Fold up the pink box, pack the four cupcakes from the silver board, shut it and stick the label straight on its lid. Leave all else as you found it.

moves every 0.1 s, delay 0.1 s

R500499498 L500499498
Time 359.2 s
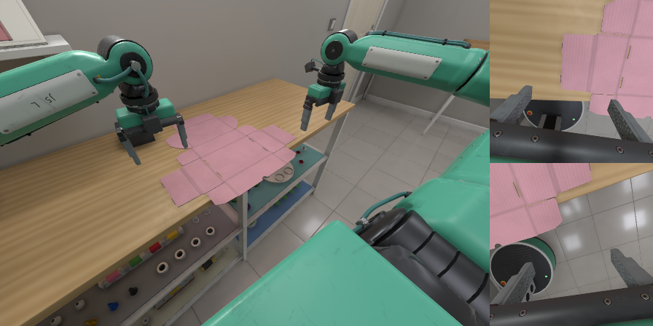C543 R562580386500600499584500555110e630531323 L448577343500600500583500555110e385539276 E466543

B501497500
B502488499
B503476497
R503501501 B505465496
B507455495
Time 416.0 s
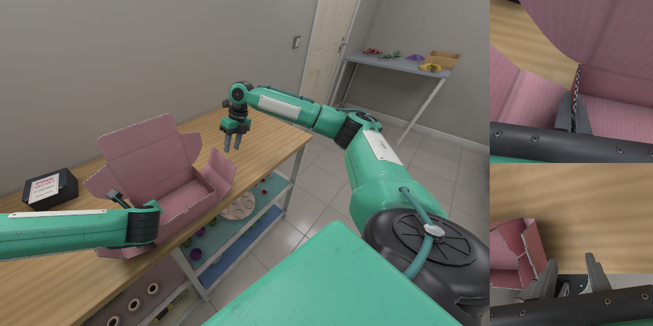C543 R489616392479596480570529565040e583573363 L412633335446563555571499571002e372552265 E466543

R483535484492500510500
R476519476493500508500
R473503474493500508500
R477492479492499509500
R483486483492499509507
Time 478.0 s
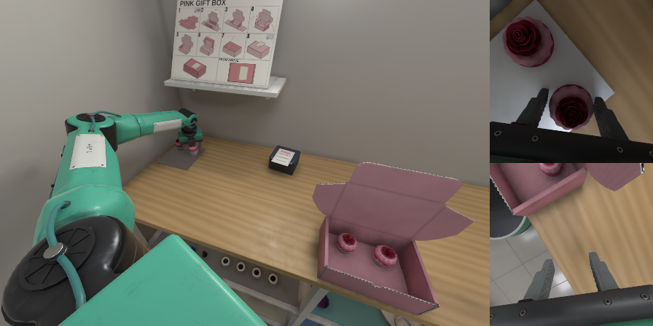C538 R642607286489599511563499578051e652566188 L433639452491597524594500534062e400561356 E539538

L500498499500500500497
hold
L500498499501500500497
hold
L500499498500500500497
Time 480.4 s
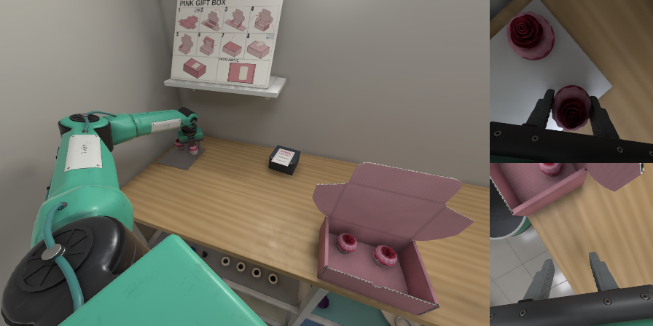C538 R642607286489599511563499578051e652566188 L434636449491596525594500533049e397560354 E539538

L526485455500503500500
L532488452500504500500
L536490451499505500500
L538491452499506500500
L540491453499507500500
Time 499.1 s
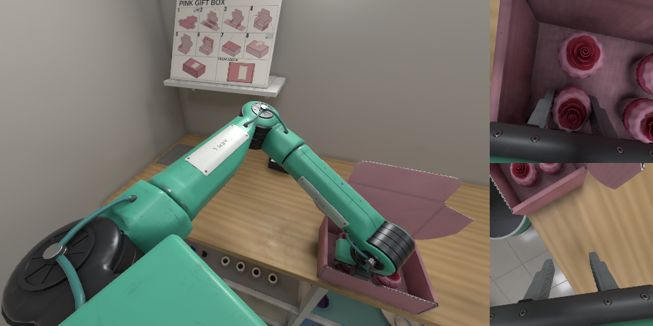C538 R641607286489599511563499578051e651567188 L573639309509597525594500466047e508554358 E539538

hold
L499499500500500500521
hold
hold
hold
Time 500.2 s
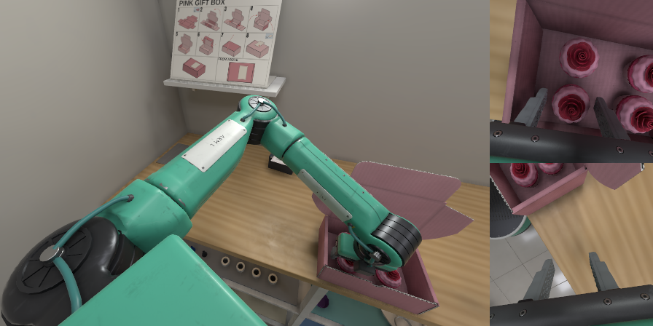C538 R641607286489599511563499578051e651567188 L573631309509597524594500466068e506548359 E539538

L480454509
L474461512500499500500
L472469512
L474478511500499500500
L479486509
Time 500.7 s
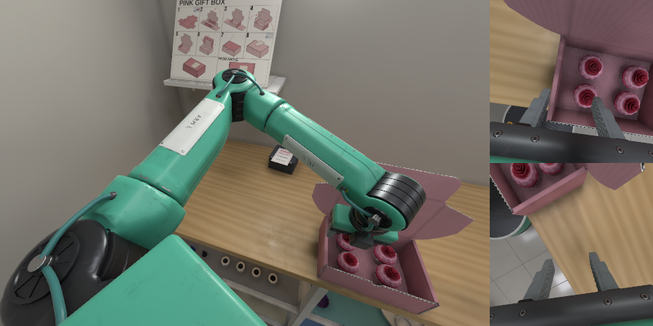C538 R641607286489599511563499578051e652567188 L564611313509596525594500466060e492535363 E539538

L488493505500499501500
hold
L499499500
hold
B499499501
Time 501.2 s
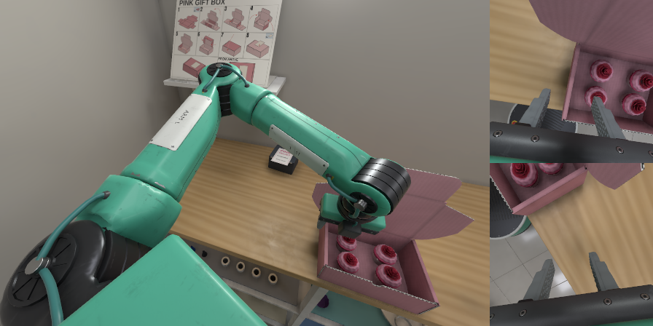C538 R641607286489599511563499578051e652567188 L558606316508597525594500467060e486534364 E539538

B494493505
B486482512
B477470520
B469462526
B466458529
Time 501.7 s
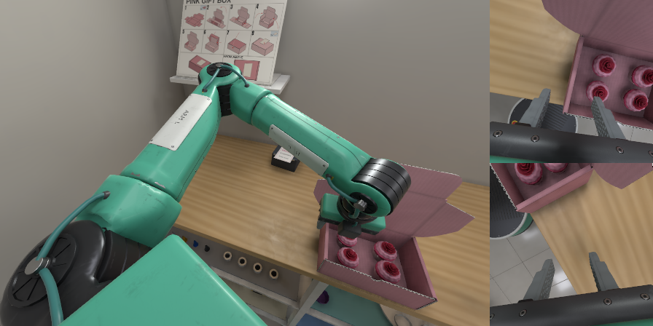C539 R641606285489599510563499578051e652566186 L558606315508597524595500467060e487533363 E539538

B467458528
B472463525
B480474518
B489487510
B492493506
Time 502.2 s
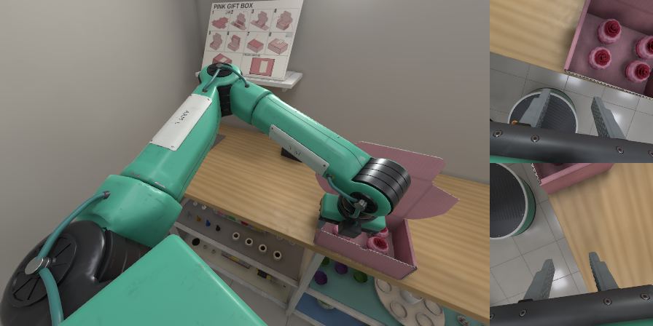C538 R641607287489599511563498578051e651567190 L558606317508596525594501467060e486534366 E539538

B487488510
B476477518
B466467525
B461462529
B462462530
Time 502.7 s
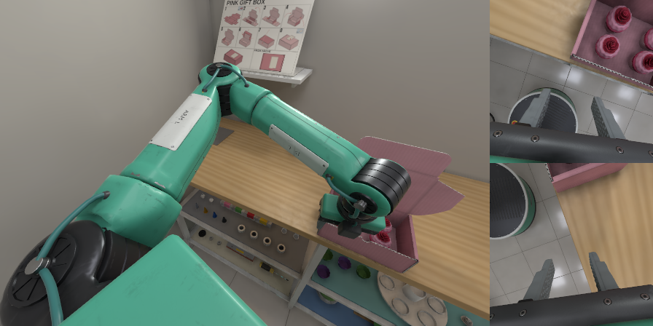C539 R641607285489599510563499578051e652566186 L557606315508597524595500467060e486533363 E539538

B466467527
B474475520
B485486512
hold
hold
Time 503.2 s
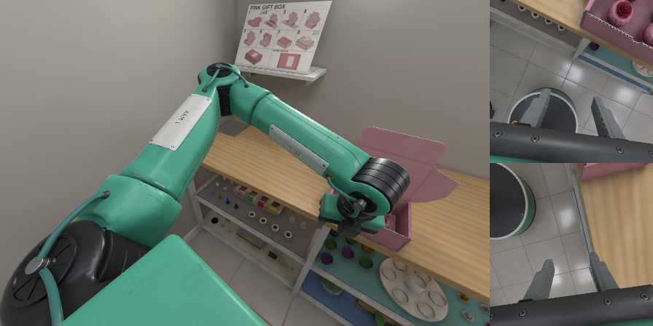C538 R641607287489599511563498578051e652567190 L558606317508596525595500467060e486534366 E539538

hold
hold
hold
hold
hold
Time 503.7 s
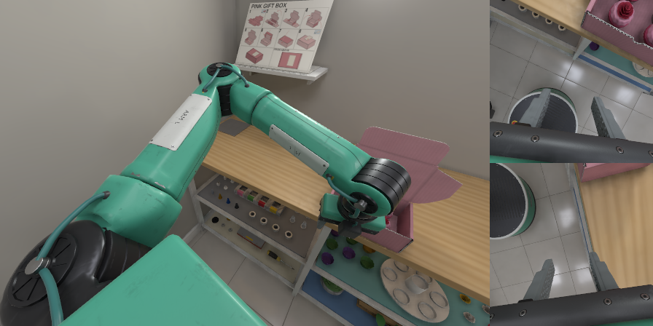C538 R641607286489599511563499578051e652567188 L558606316508597525595500467060e486533364 E539538

hold
hold
hold
E498500
E481496
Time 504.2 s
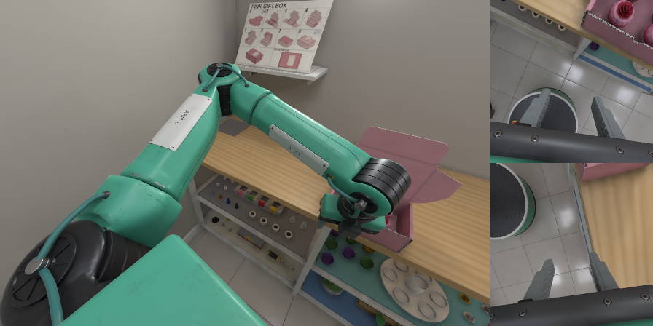C538 R641607286489599511563499578051e652567188 L558606316508597525595500467060e486534364 E539538

E451489
E418481
E394475
E388474
E402477
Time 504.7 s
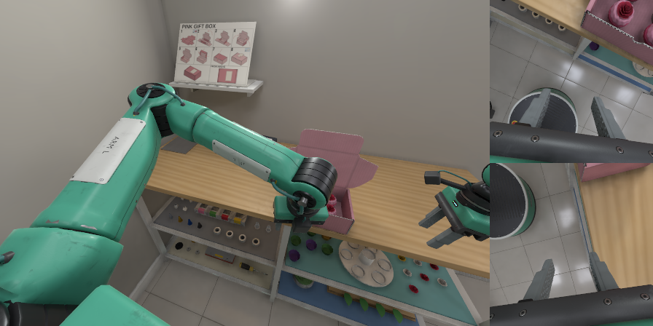C534 R615608329486599506533499594051e657568241 L526607330499597526600500501060e442535351 E520534

E434484
hold
hold
hold
hold
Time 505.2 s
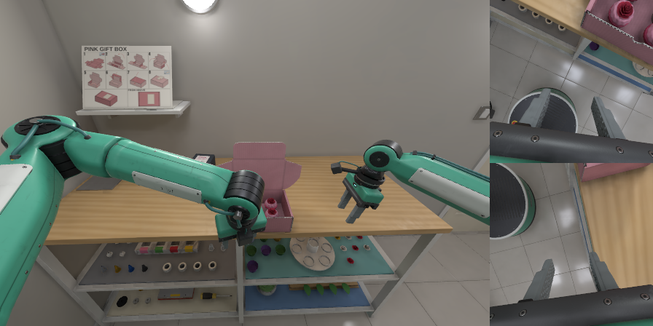C530 R582610357485599502504499600051e648570284 L496609332492597525596500529060e410536329 E503530

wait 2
R495496504 L495497507499495498490
R490493510 L490495517498490497500
R484490517500499500500 L485492528497484495500
R480488521 L482490535496480494500
R477485526500498499500 L479488541495476493500
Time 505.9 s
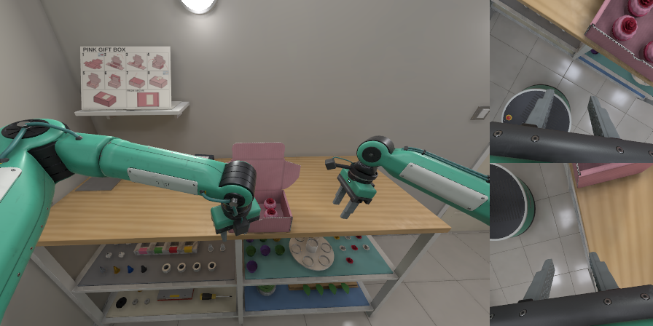C530 R578607361484599502504499600051e644569290 L493607339493597521591497542050e405538327 E503530

R474483529 L477487546494474492500
R472482532500498499500 L476486548494472491500e484505494
R473482533 L476485549495472492500
R477481534500499500500 L478484549495472492500
R481480535500499500500 L479485548495473492500
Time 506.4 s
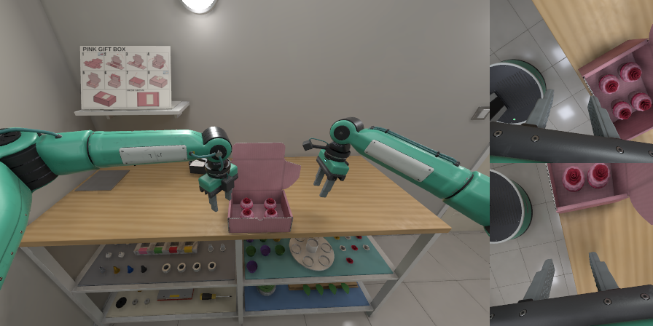C530 R565599377486599500501500600051e629565306 L482600363500600508559493580050e395541323 E503530

R486480537 L482483549495475492500
R490480538500499499500e461482523 L485481549495476493500
R495484537 L489481549496478494500
R497488535501499500500 L493482547497482495500
R498494530 L498486542498486496500
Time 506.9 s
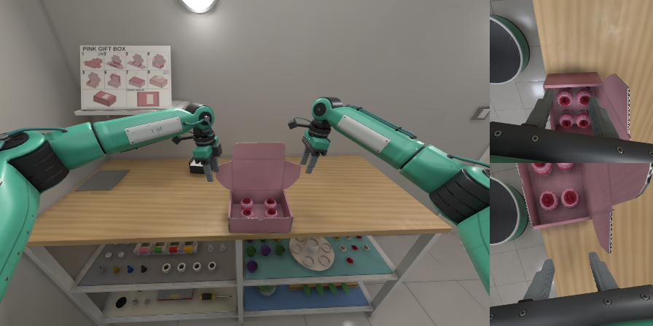C530 R559589397486599499499501600051e610557318 L473591390512599501516497599050e399542325 E503530

R498498524 L502492535499489497500
R498502517 L504500525500493498500
R498504511 L504504516500497499500
R498503505 L503504507
R500501500500500500500
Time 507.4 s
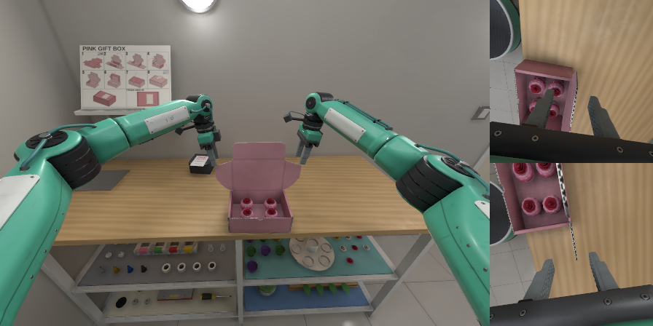C530 R558589410486599500498500600051e596555324 L473589407518598500499501600050e411544330 E503530

hold
hold
hold
hold
L501499498
hold
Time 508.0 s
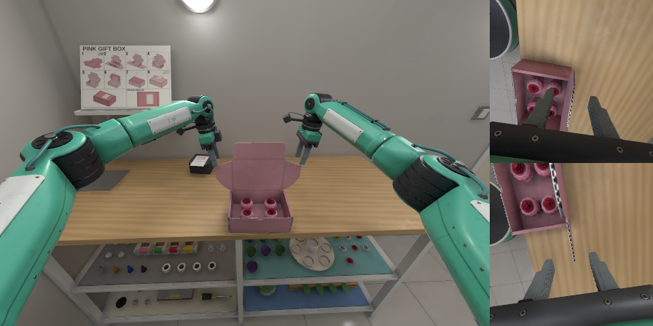C530 R558590410486599500498500600051e596555324 L473589408517598500499500600050e412544330 E503530

L501499498500499500500
hold
hold
hold
R498513498 L502512498501501500500
R496526497500499500480 L504525499501502500480e504510503
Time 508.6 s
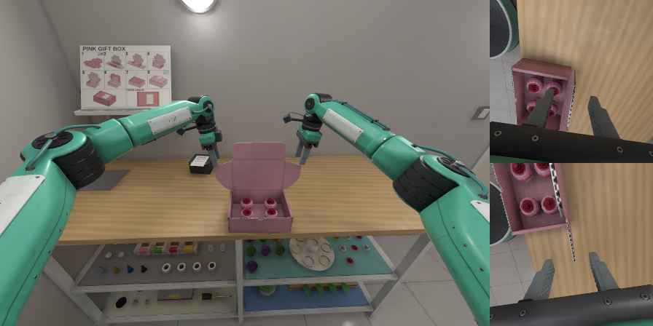C530 R558590410486599500498500600051e596555324 L474589408517598500498500600050e412544330 E503530

R496530497 L504530499
R497525498501500500460 L504525499500501500460
R498514498 L502515498500501500470
R499503498500500500500
L500501498500500500500
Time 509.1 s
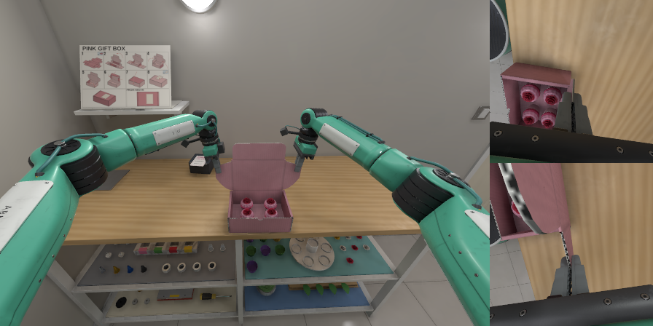C530 R556602410486599500498499600003e598562324 L475601408517599500500500600002e411549331 E503530

L500501498500499500500
R499500497500504500500e499499500 L500501497500495500500
R499500494500510500500e504499499 L500501494499490500500
R498500491500517500500e508501498 L501501491499483500500
R498500488500522500500 L502501489500477500500
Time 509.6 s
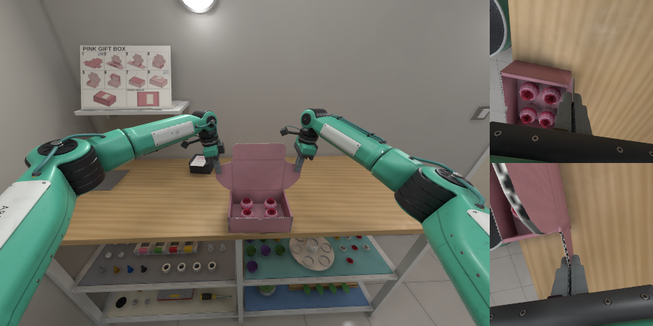C530 R556602409486599501505499600002e599561323 L475601407517598502493499600002e410548331 E503530

R497500487500525500500 L503501488500474500500
R496500487499526500500 L504501488499474500500
R494500488499526500500 L505501488499474500500
R493500489500526500500e506501496 L506501488500474500500
R492500489501526500500e506499497 L507501489501474500500
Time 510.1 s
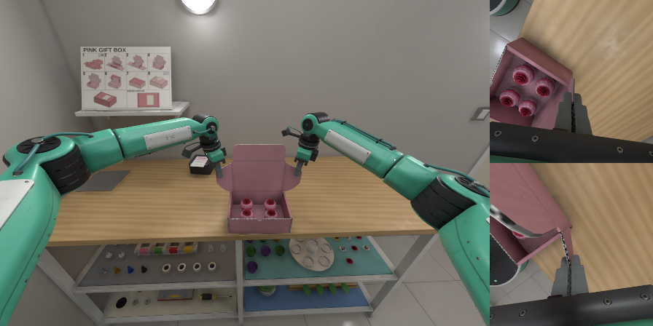C530 R554603403488599507547499588002e607564320 L477602402515598510451499587002e404546328 E503530

R492500489501526500500 L508501489501474500500
R491500490500526501500 L509501490500473500500
R490500490500526501500 L509501491500474499500
R489500491501525501500 L510501492500474499500
R489500492501525501500 L510501493501474499500
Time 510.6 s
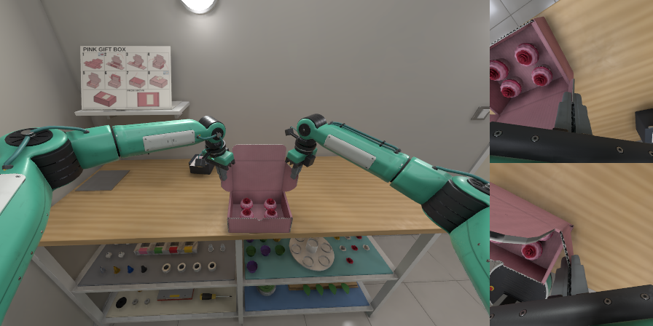C530 R550603399492599514583498556002e611564318 L481602397509598518416498554002e404541327 E503530

R488500493501525501500e494497503 L511501494501474499500
R488500494501525502500 L511501494501474499500e517491503
R488501494503525502500 L511502494503474499500e517491503
R488502493505524503500 L511503493505476498500
R489505489510521504500 L509506490510479498500
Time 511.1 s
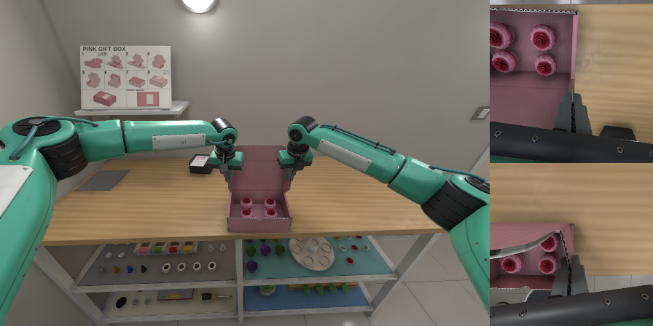C530 R545603395499598521599499512002e610563319 L487602394502597524400499510002e410536328 E503530

R492508486516517504500 L507509486516483498500
R496512483521509503500 L504513483521490499500
R499515483524503502500 L501517482524497500500
R500518483525500501500 L500519483524501501500
R500518485524498501500 L499519485524502502500
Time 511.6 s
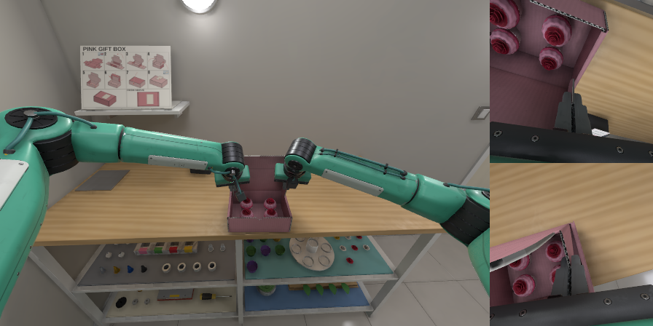C530 R542608390502589546599503489002e619569313 L490607388497587549401505486002e409532326 E503530

R501515489521497500500e516517486 L498517489520502502500e507509505
R501511492516497499500 L498513492515502502500
R500505495508498500500 L499507495507502502500
hold
L499500499500500500500
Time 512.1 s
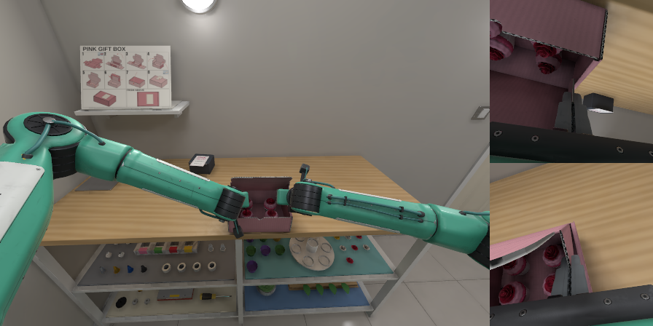C530 R542616384501566575600505494002e627577307 L489616382497563578400506492002e411535328 E503530

R499498499
hold
hold
hold
R499498498
R499497498
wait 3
R500498498501499500520
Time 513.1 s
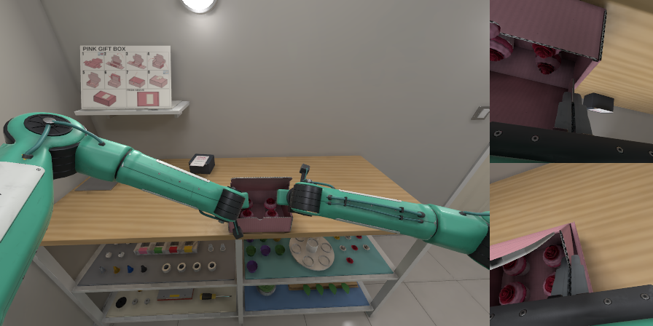C530 R542616384501566575600505494002e627577307 L489616382498563578400506492002e411535328 E503530

R500499497501498499500
R500501491501497499500
R500504484500498499500
R501504478498498498500
R504500476495495496518
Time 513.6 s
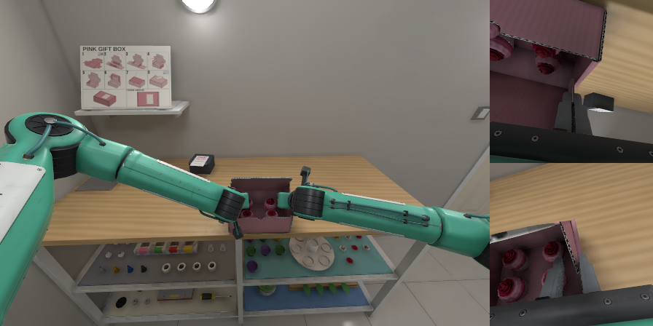C530 R542617381500566575600503497022e628577305 L489616382497563578400505492002e411535328 E503530

R518487482490483492500e523477481
R530473491486471487540e532462472
R531464497484465486540e526458475 Le501502501
R523461500483463486534e512464487 Le500502500
R512458503482463486500
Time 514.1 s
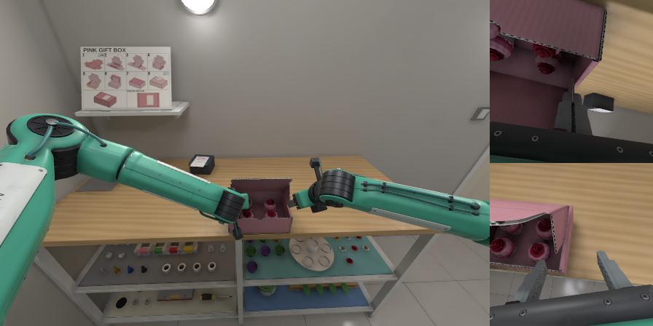C530 R552609374487580559594490534080e640565295 L489616382497563578400505492002e410536329 E503530

R503456505483463485500
R496456506483463485500
R492457507483464486496
R486462510485468487500
R479470512487472488500
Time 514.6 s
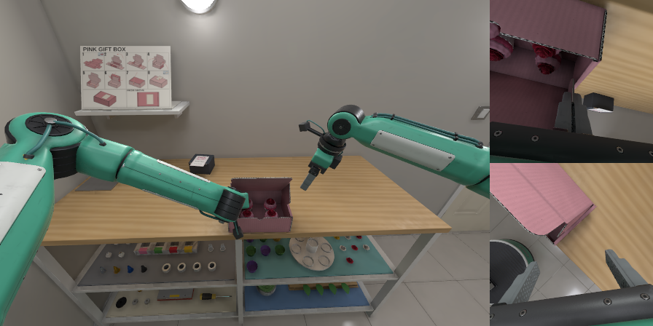C530 R555586377482597519549492587093e630549303 L489616382497563578400505492002e411535328 E503530

R469480514489477490500
R460489516491481492500
R453500517494485494500e438493528
R450506517496489495500e437496524
R454511515497492496500e441500519
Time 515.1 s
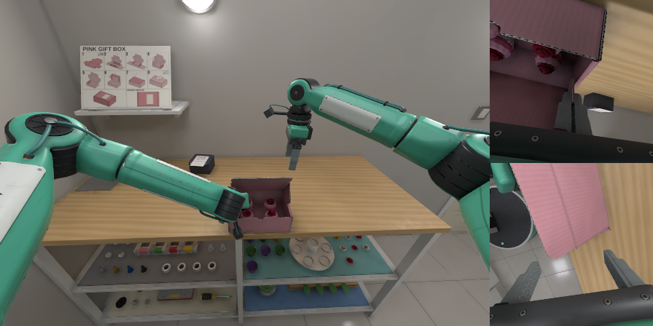C530 R540576384494600495511505599092e601541320 L489616382497563578400505492002e411535328 E503530

R461514511497494497500
R472515507499496498500
R482514504500498499500
R492509501
hold
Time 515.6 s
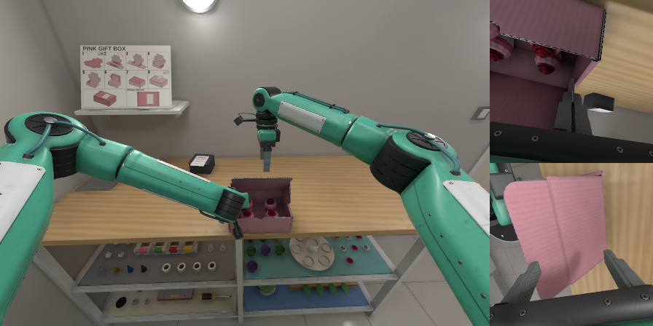C530 R520583391501599489499511599092e579543327 L490616382497563578400505492002e411535328 E503530

hold
hold
hold
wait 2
R501500499
hold
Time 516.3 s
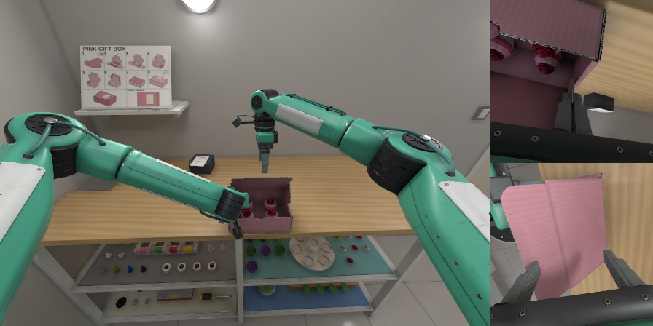C530 R519584391501599490499510599092e578543327 L490616382497563578400505492002e411535328 E503530

hold
hold
R500505496498499500500
R500510494496499500500 L500499500500500500520
R500509495
R500503497 L500500498500501501500
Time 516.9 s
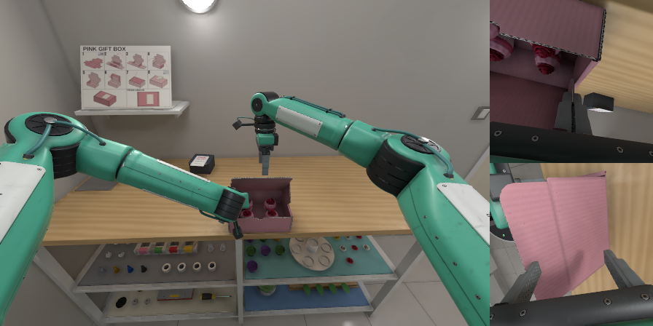C530 R519587390501599487498513599092e579545327 L489616382497563578400505492006e411535328 E503530

L500502491
L500503484500502501500
L499503478498503502500
L499502476496505501478e494497497
L499503486497514492500e468505490
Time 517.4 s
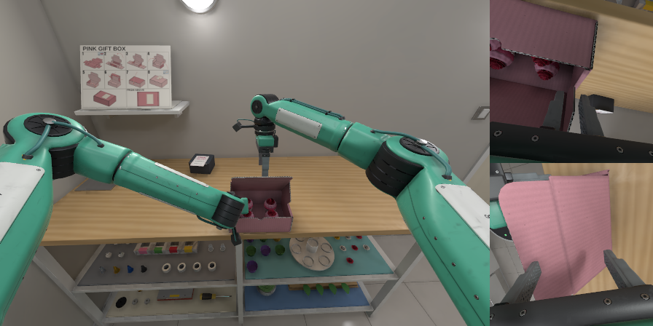C530 R519588390501599486498514599091e579546327 L489617377498564577400503495022e410535328 E503530

L498505498499523482500e439523481
L496507504499525479500e427546476
L497507506500524480500e435558474
L498508507500519484500e452551477
R501501497 L499508506501514488500e471539483
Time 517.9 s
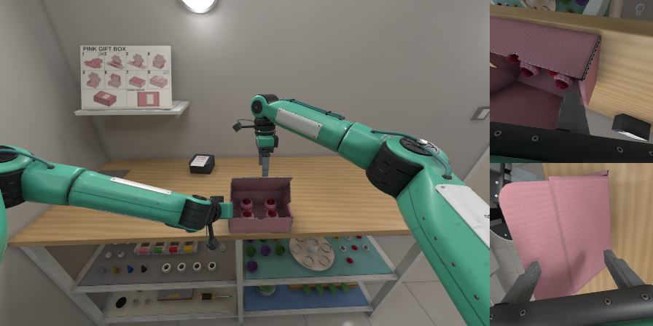C530 R519588390501599486498514599092e579546327 L489620375541561568409528529000e384550318 E503530

R502506491 L500507505501509492500e485526490
R503512485 L500507503e494518496
R502515483499500501500 L500505502500501499500e498512499
R502517485498500501500 Le501507501
R501520488497500500500
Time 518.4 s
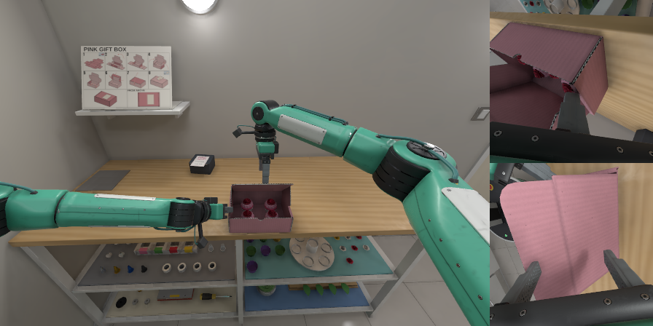C530 R519592385500599486498514599091e584548327 L489623378558554561418539543000e375563313 E503530

R501521491496500500500
R501521493496500500500
R501520495498500500495
R501517497501500500500
R501515500505500500493e504503500
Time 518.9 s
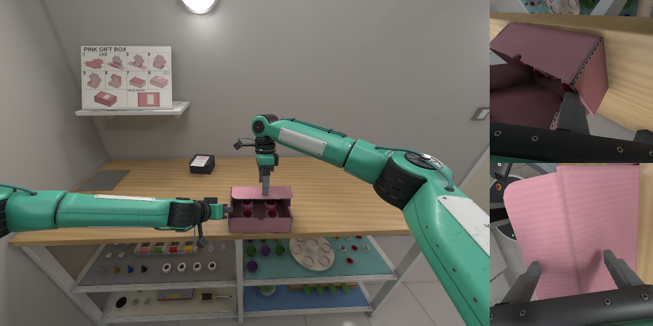C530 R519602381500598479498520598087e586554328 L489623378558554561419539543000e375563313 E503530

R501512502511500500500
R501509503517500500492 L500504501
R501507504519500500500
R501506505518500501491
R500505505517500501500
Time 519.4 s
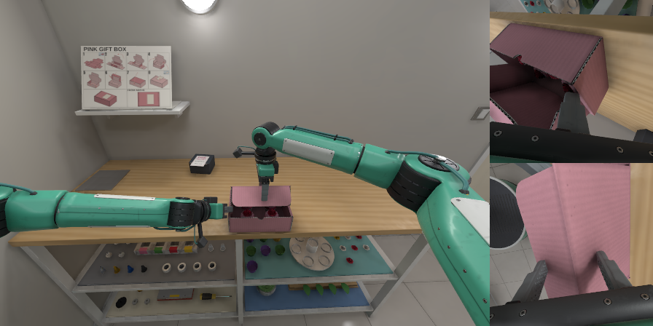C530 R519607382500600500499500600072e593554326 L489623378558554561419539543000e375563313 E503530

R500504505516499501490 L500503501
R500503504512499500492 L498499500
R500503502508500500495e505498498 L495494499
R500504501506500500500 L487490496
R500505498507500500500 L479485493500500500536
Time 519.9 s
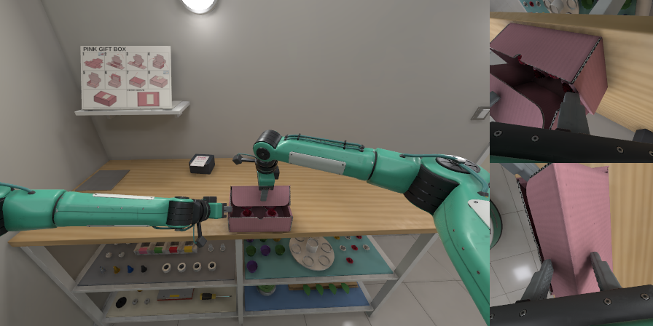C530 R519609384500597524498476597052e599553323 L487623377558555561418539542000e374562312 E503530

R502508495509500500500 L474473490
R502510494513500501495 L474463489
R502513494516500501500 L480465492
R501515493516500500500 L487474494500500500500
R501514494515500500500 L494486497e498487494
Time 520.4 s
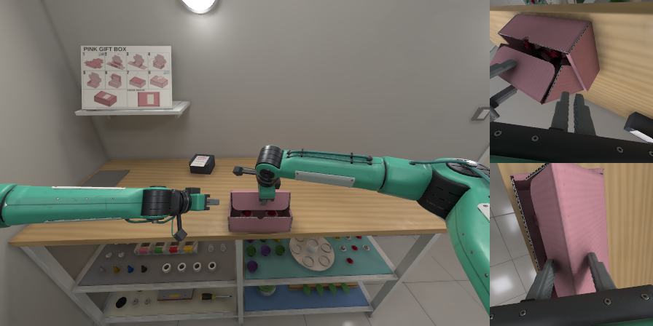C530 R520613382499592540499460592047e605555321 L476610374558554561418539542008e364552301 E503530

R501512496513500501500
R501510497509500501500e503505499
R501508496505500500500
R501506494496500499500
R501506490486499499515
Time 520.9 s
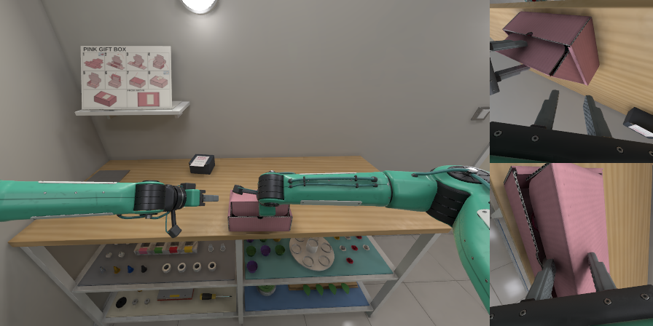C530 R519620380499580560499440580047e607558320 L474606373558554561418539542036e363548299 E503530

R501504486481499500500
R501504484479500500527
R501505484478500499500
R501505486479500499515
R501507489481500500500
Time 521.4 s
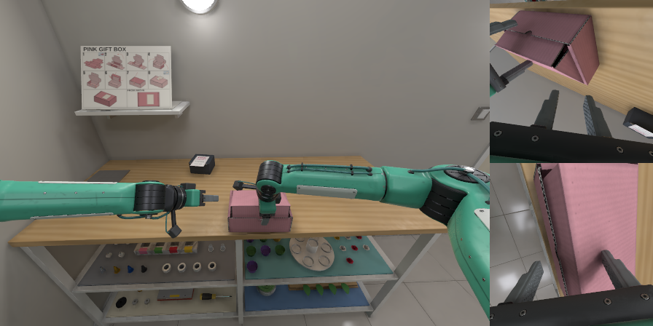C530 R520623374500595532498468595085e605558321 L474606373558554561418539542036e363548299 E503530

R501508493484500500500
R501509496488499500500
R501509498492500500500
R500507499496500500500
R501504499
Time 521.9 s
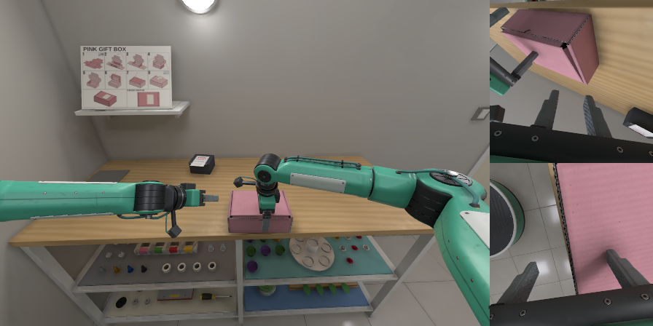C530 R520627370499600506498494600099e601562323 L474606373558554561418539542036e363548299 E503530

R501502499
hold
hold
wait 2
L502499499
L503499501499501499500
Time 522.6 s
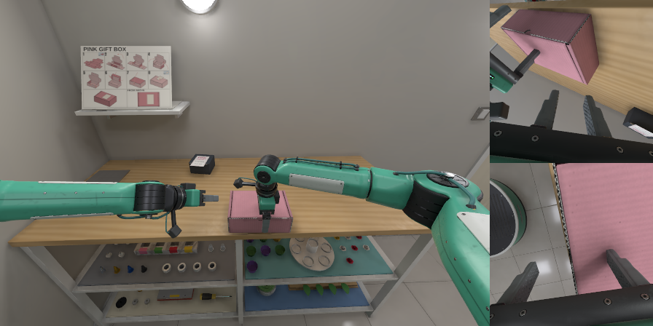C530 R520628370499600506498494600099e601563323 L474606373558554561418539542036e363548299 E503530

L505499503497501498500e504502505
L508499505497502496500e504506506
Re497498501 L510499506497502495500e504508507
L511497508496502494500e505507508
L513495511496503493500e507509510
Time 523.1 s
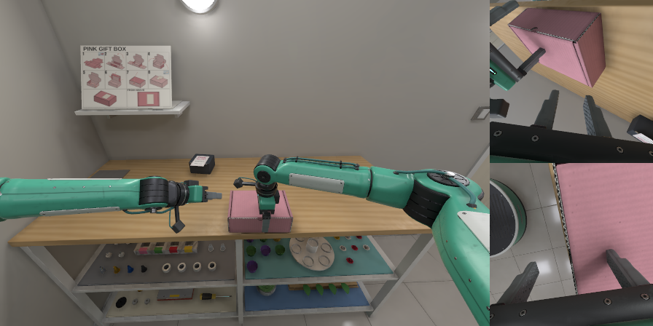C530 R520628370500600506498494600098e601562323 L477605376563554557422546542036e364550301 E503530

L515493513496503491500e510509512
L516490516496502488500e510510512
L516486520497500486500e510512512
L516483524498499485500e511514513
L514480528499498483500e510516512
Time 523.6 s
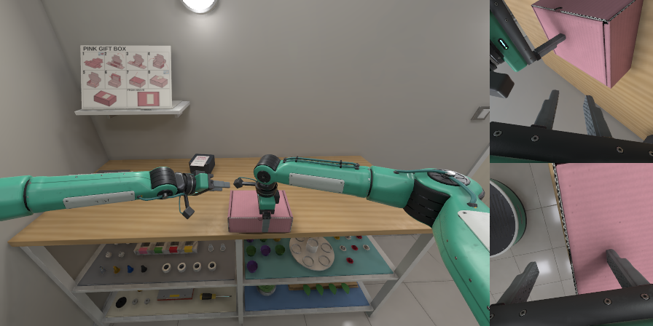C530 R520627370500600506498494600098e601562323 L485600385574543551435564541036e368555306 E503530

L510477533499496482500e512518512
L504476537500493481500e512519512
L499476541501491480500e513521512
L493478545501488480500e513522512
L485481548501485481500e513524510
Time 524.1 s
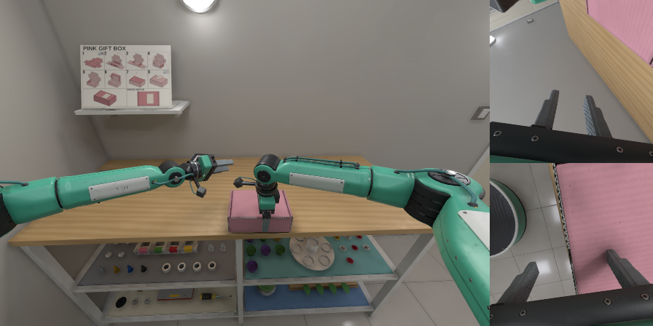C530 R520627370499600506498494600098e601561323 L487588405579517559456583534036e373563312 E503530

L477486549500482482500e513524509
L469493549498480484500e513525508
L464500548497479485500e514524508
L460508545496478487500e514524507
L457516540494478489500e514524506
